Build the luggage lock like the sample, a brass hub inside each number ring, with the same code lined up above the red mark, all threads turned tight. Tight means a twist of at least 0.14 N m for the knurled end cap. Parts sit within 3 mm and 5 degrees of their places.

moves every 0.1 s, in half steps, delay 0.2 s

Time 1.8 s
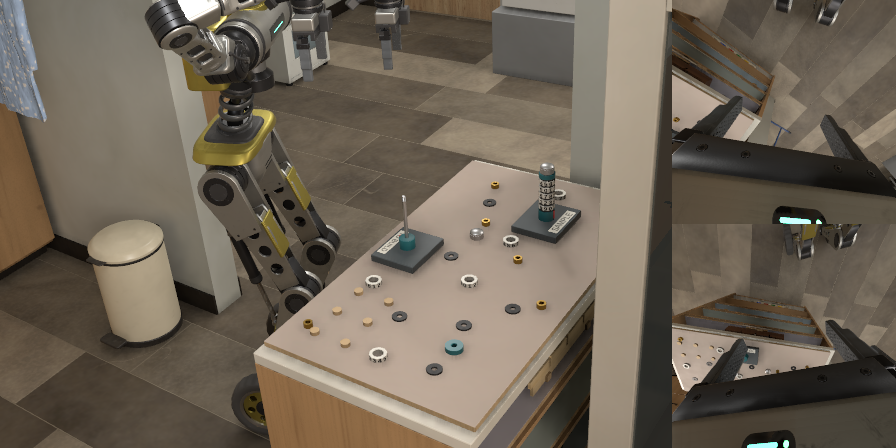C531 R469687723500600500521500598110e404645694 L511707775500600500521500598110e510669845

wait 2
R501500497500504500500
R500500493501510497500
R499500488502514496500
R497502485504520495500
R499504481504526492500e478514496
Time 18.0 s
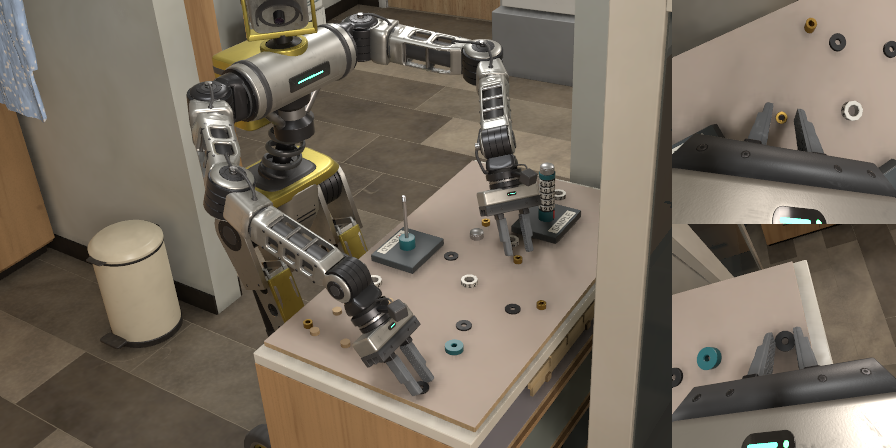C531 R510762550550579463441500419027e432699617 L564757636512587452403500476031e559697733

R482456548
R481454573e435440493 Le500502500
R489454587
R494454595
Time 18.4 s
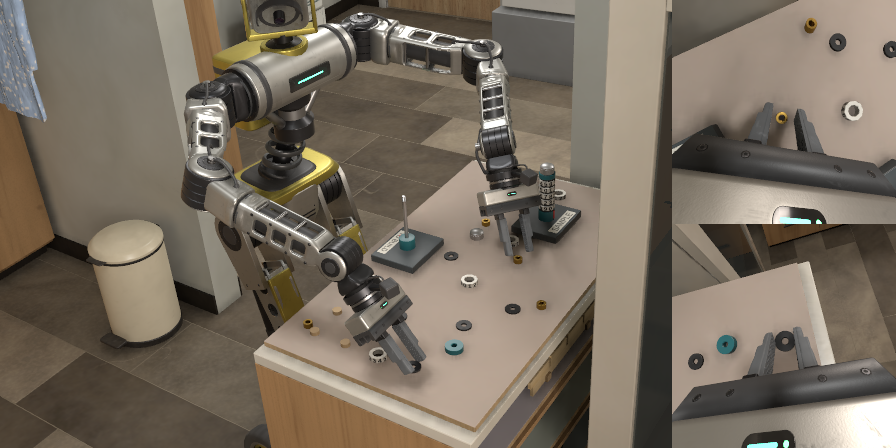C531 R507754557550578463441500420027e423692615 L564757636512587452403500476031e559697733

R497456596 L500500500
R500460597
R505462598
R508462598
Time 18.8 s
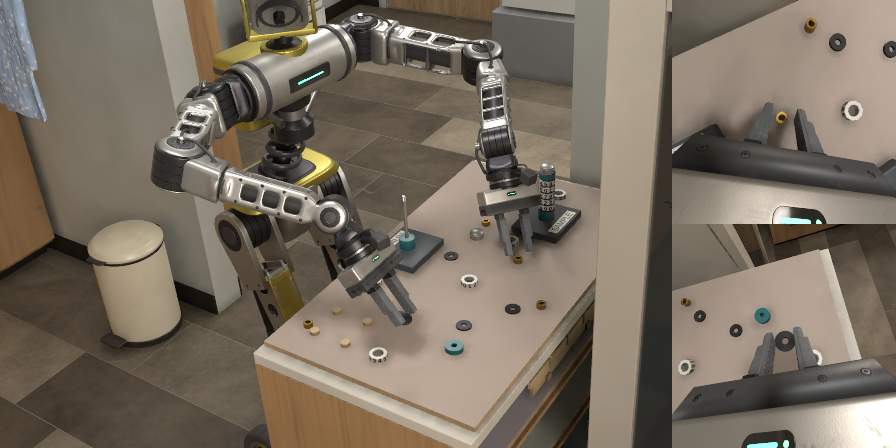C531 R506744577550578463440500420027e412682615 L564757636512587452403500476031e559697733

R508464598e501476504
R506466599
R509468600
R509468600
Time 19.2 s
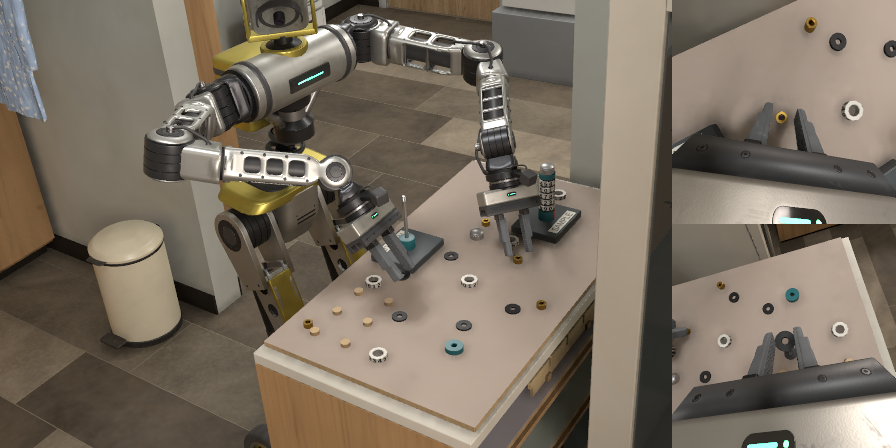C531 R507736599550578463441500420027e409677616 L564757636512587452403500476031e559697733

R509470600
R509472600e541468507
R511476599e550464510
R510480601
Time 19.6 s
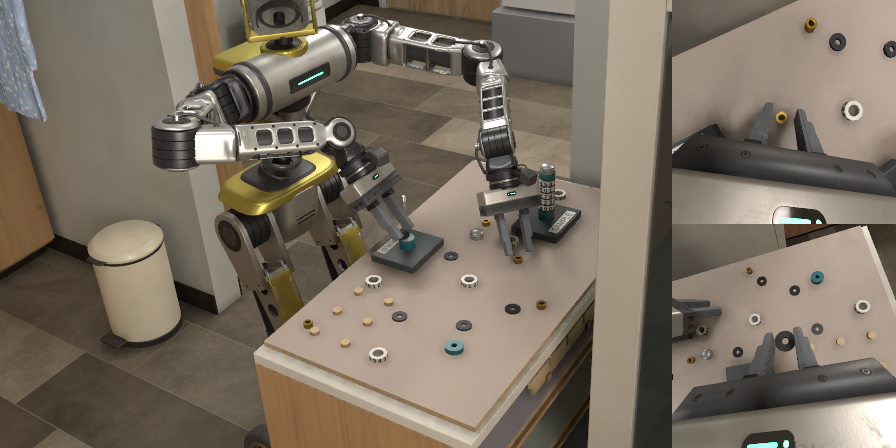C531 R509729621550578463441500420026e413673617 L564757636512587452403500476031e559697733

R509486603501500502500
R508492591
R506498570
R504504545
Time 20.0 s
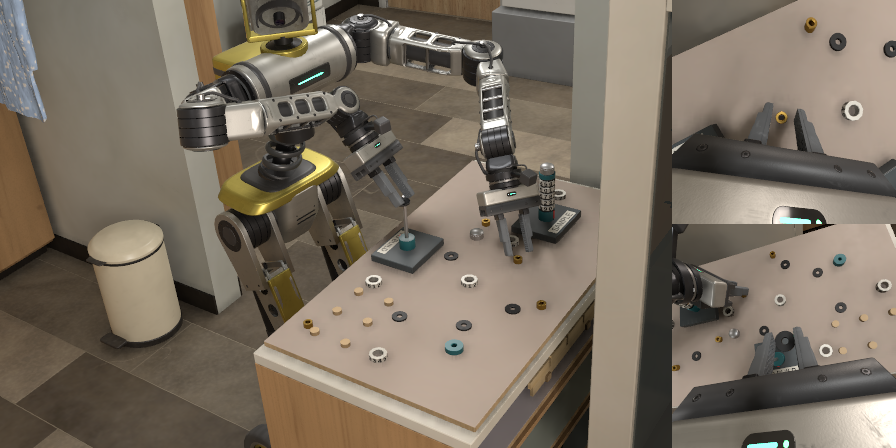C531 R510725643550579463441500420026e426666619 L564757636512587452403500476031e559697733

R502510525
R501508509
R501506502
hold
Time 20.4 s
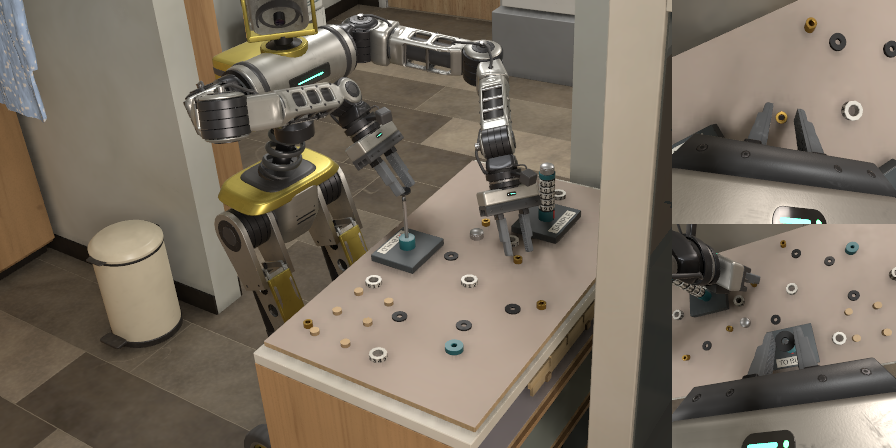C531 R511726652549579463441500420026e435664622 L564757636512587452403500476031e559697733

hold
hold
R499504498 L499510503
R499508498e499498498 L499520503
R499514498e502500499 L499522503
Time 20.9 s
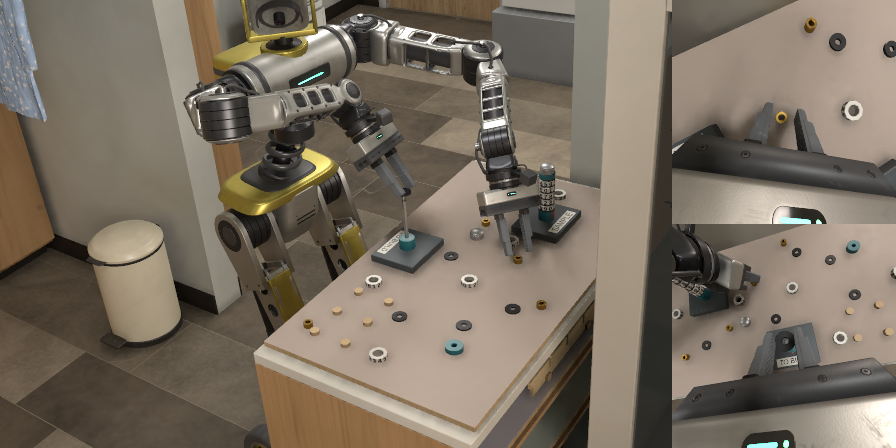C531 R511726652549579463441500420026e435665622 L564757636512587452403500476031e559697733

R500520500 L498518501
R498538501 L500514500
R500556500 L502508499500500500469
R502574499
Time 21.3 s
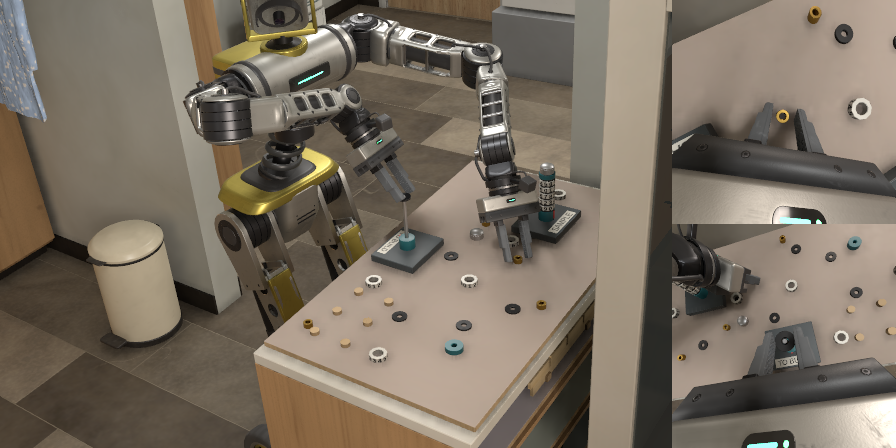C531 R511730651549579463441500420027e436665622 L563761636512587452403500476031e559699733

R500586500e523546494 L500502500
R500574500
R500550500
R500528500
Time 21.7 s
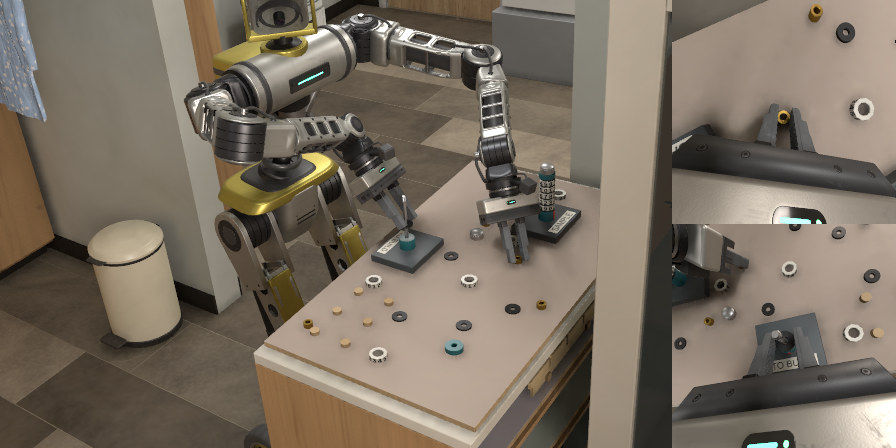C531 R511746651549579463441500420026e440674620 L563762636512587452403500476017e558700733

R500514500500500500513
hold
R500502500
hold
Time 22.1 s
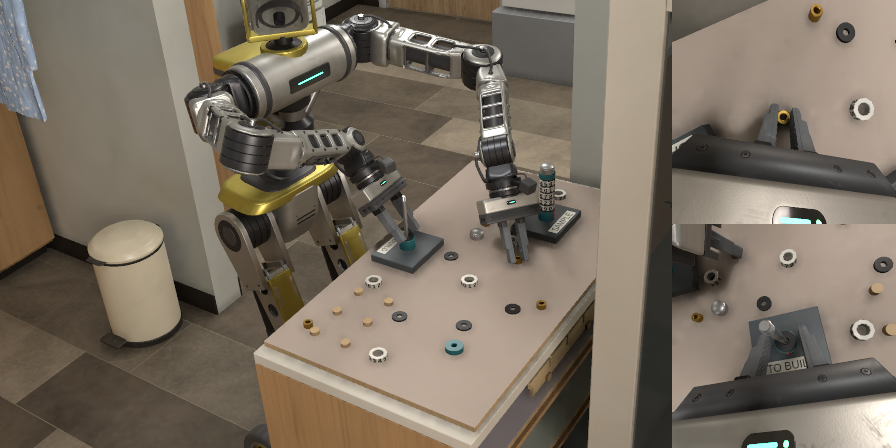C531 R511752651550579463441500420039e442679620 L563762636512587452403500476017e558700733

R498498501500500500505 L500498500
R488488508 L500486500
R475474512500498500500 L498470501
R457464500501496502500 L484454506
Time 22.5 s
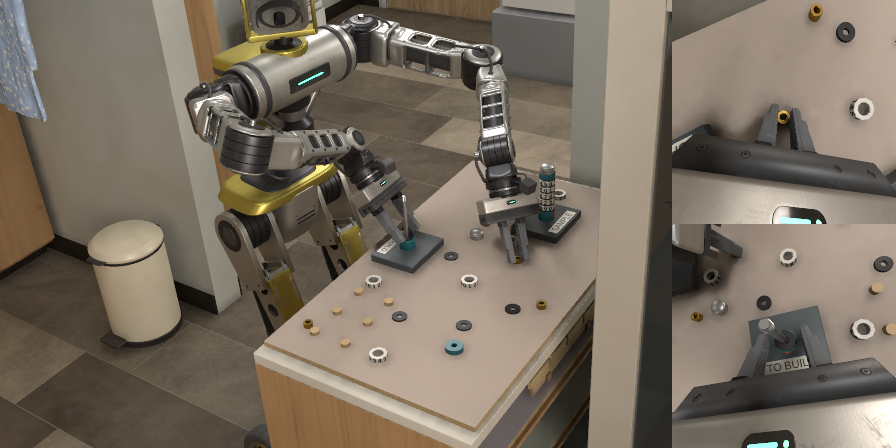C531 R511752652550579463441500420044e442679620 L563762636512587452403500476017e558700733

R442458479501492502500e414466483 L468446510
R441462451501486502500e375470483 L453442512500502500500
R448468429502480503500e349484490 L445442515500504500500
R460476416503474505500e348500503 L439446517500504500500
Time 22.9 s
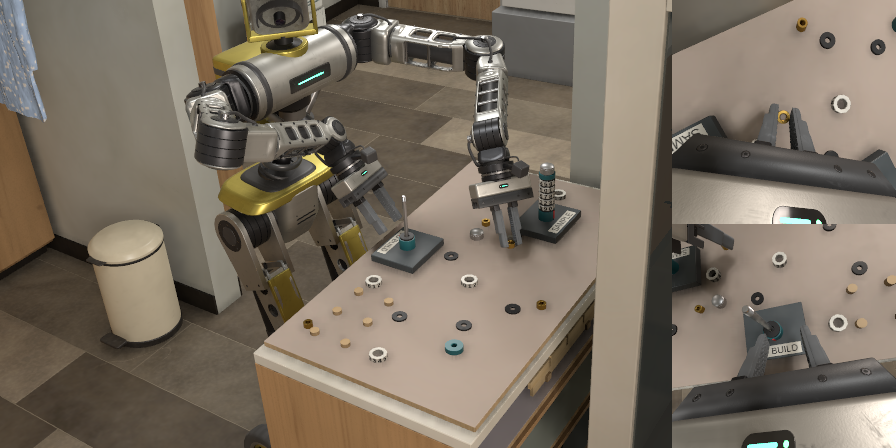C531 R501744649551579466445500417044e432675618 L559752638512587451403500476017e560695735

R473484405502472503500 L437450518501504502500
R482492401502472503500e400528516 L436454519501504502500e499466503
R486496401502470506500e432526514 L436454519500504500500
R491500400499470506500 L433458518500504500500
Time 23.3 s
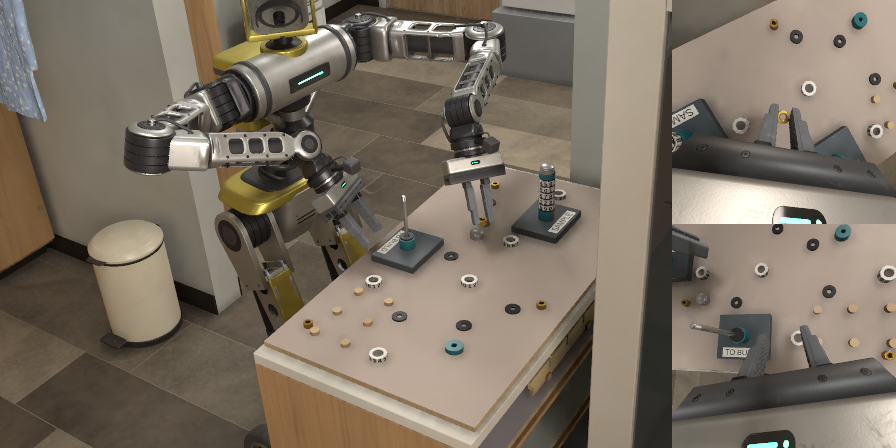C531 R493739633554581476459500409044e401674618 L547741641511587451402500479017e561688737

R495506400499470506500 L431460520500504500500
R500512399499470506500 L430462521501504502500
R504514401501470504500 L428464519501504502500
R505520403499470506500 L427470520
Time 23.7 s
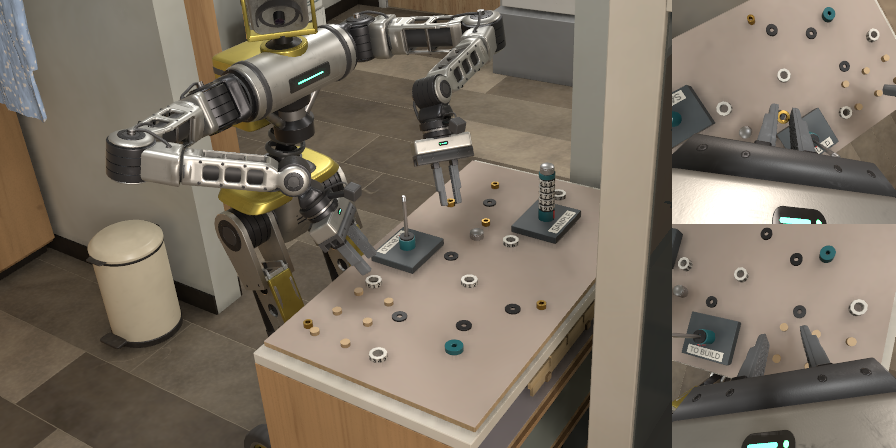C531 R491740608554584490482500402044e391678620 L531731646509586450402500482017e560682736

R505524403499470506500 L428476522500502500500
R506532405499472506500 L440490518
R509540410498476504500 L457500512500502500500
R508550430497484502500 L476506507
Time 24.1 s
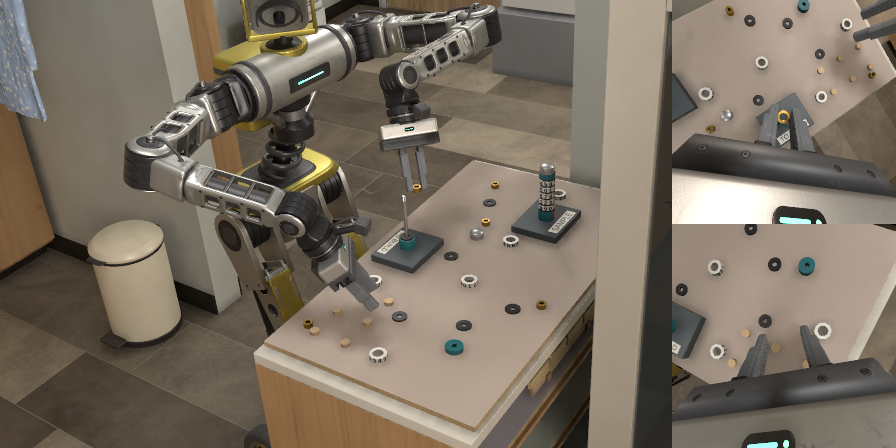C531 R492744589552585501501501400044e399681617 L517725650508587451401500484017e558677733

R505554451498490501500 L489508502
R501546473 L496508501
R501534490
R499520498
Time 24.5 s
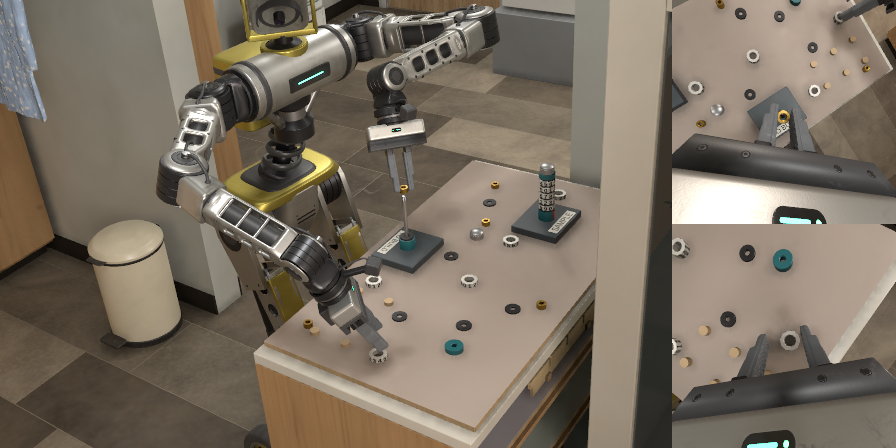C531 R494754574550586508515501401044e413689615 L510726651508587450401500484017e556676730

R500510500
hold
hold
hold
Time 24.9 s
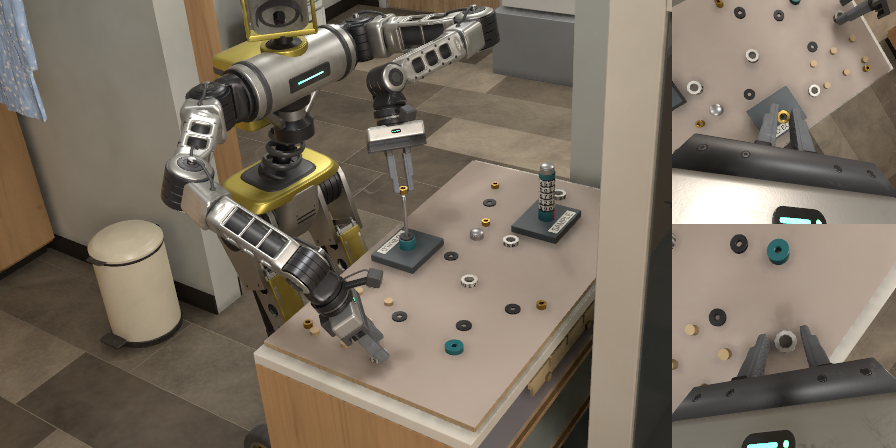C531 R494759573550586508515500401044e415691615 L510726651508587450401500485017e556677730

R500508500 L500504500
R497516499 L500508500
R497514499 L499514498
R500508500500502500460 L499520498
R500504500500502500460 L500536500
